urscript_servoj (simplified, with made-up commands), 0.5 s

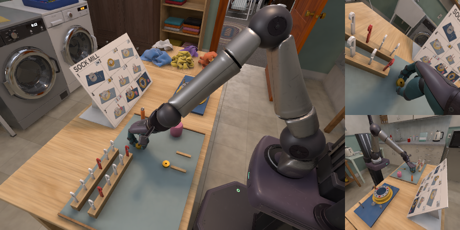R joints 10 37 36 108 -89 30 94, 567 135 31, 0 0 -100, 100 -6 0, 21, tips 15 30 124, 24 66 125, 6 65 126, -10 40 64, -21 39 58. Torso joints 534. Base. Camera 286 516 624, 28 -69 -67, -90 -43 7
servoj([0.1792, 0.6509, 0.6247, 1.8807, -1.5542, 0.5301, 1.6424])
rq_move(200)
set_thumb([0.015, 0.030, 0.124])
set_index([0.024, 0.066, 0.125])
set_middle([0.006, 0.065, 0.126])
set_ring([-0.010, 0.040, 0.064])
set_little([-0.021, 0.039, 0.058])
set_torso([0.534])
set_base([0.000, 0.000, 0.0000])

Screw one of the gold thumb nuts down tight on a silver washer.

servoj([0.5772, 0.4831, 0.7790, 1.9355, -1.1793, 0.4027, 1.0867])
rq_move(240)
set_thumb([0.015, 0.039, 0.122])
set_index([0.023, 0.062, 0.124])
set_middle([0.006, 0.059, 0.123])
set_ring([-0.010, 0.040, 0.059])
set_little([-0.021, 0.039, 0.054])
